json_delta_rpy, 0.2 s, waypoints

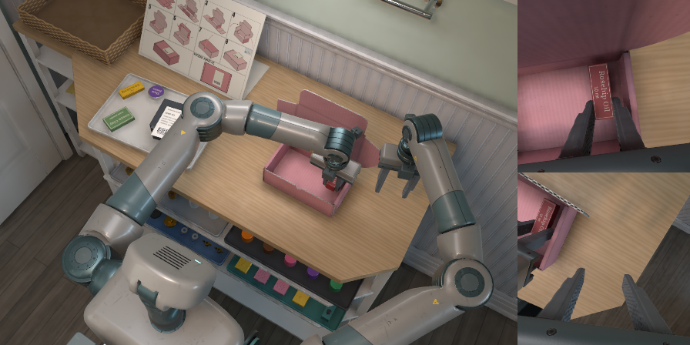R 673 -238 1022, -2 2 -100, 34 -94 -2, 60. L 667 -79 913, 18 1 -98, 2 -100 0, 27. Base. Camera -110 -291 2224, 45 27 -85, 54 -84 2

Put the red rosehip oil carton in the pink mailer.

{"right": {"position": {"x": 0.0, "y": -0.7, "z": -0.2}, "rotation": {"roll": 0.2, "pitch": -0.4, "yaw": 0.0}}, "left": {"position": {"x": 2.8, "y": -0.6, "z": -28.0}, "rotation": {"roll": -0.1, "pitch": 0.1, "yaw": 0.3}, "grip": 0.17}, "base": {"forward": -0.4, "left": 0.0, "turn_left": 0.0}}
